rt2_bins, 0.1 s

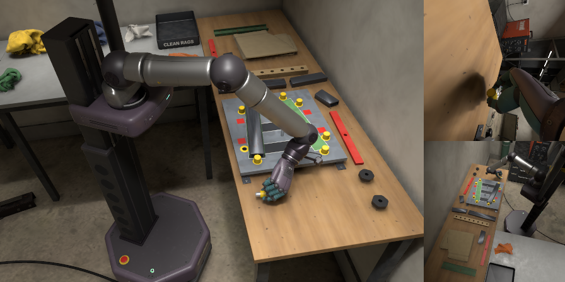R 550 -34 870, -63 -20 -75, 30 -95 0, 10, tips 16 30 124, 15 64 125, 7 45 63, -10 42 56, -22 42 51. Base. Camera 688 -730 1804, -30 65 -70, 93 37 -6

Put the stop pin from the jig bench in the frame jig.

0 125 129 137 132 118 129 255 128 128 128 128 128 128 128 128 128 128 128 128 128 128 128 128 128 128
